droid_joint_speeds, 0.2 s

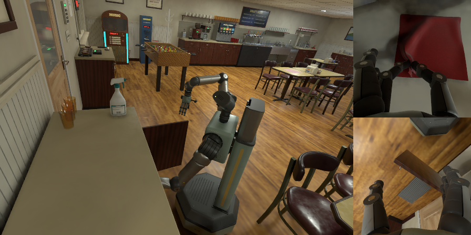R joints 159 43 -131 119 -79 45 63, 419 -262 829, 0 0 -100, 0 100 0, 126, tips 0 -75 145, 23 74 147, 0 74 147, -23 74 147. L joints 20 12 26 81 -20 -62 99, 679 503 451, 62 18 -77, 27 -96 -1, 0, tips 0 7 143, 23 -79 145, 0 -10 146, -23 -84 143. Torso joints 372. Camera -28 1111 1562, 31 -81 -49, -90 -41 11

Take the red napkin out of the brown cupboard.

[0.00, 0.00, 0.00, 0.00, 0.00, 0.00, 0.00, 0.00, 0.000, 0.000, 0.000, 0.000, 0.000, 0.000, 0.000, 0.000, 0.000, 0.000, 0.000, 0.000, 0.15, 0.03, -0.05, -0.20, 0.01, -0.20, -0.01, 1.00, 0.000, 0.000, 0.000, 0.000, 0.000, 0.000, 0.000, 0.000, 0.000, 0.000, 0.000, 0.000, 0.000]
